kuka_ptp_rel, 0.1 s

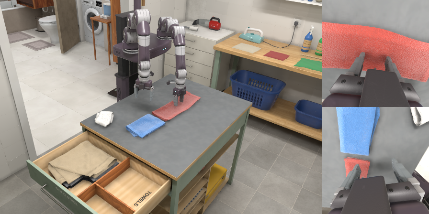R joints 34 40 17 118 0 5 38, 322 -363 993, 0 0 -100, -95 -31 0, 92. L joints -38 79 -1 80 -1 22 39, 416 -93 873, 0 1 -100, -1 -100 -1, 61. Torso joints 882. Base. Camera 1362 -1584 1911, -51 69 -52, 79 61 4

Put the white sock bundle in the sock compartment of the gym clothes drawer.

L: PTP_REL {A1 0.08, A2 0.95, A3 0.09, A4 -0.85, A5 0.01, A6 -0.18, A7 -0.09}
